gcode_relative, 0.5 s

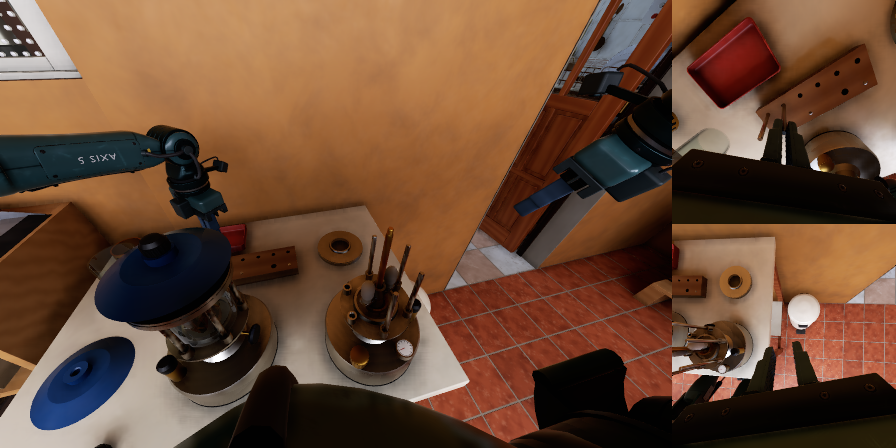R 318 -379 291, 41 11 -90, 26 -96 0, 25. L 558 169 132, 0 1 -100, -71 -70 0, 7. Base. Camera 112 -20 488, 74 -18 -64, -23 -97 0

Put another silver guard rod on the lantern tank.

T2 G91 G1 X-47.5 Y-57.4 Z56.8 A-0.1 B0.1 C-11.8 S0.0
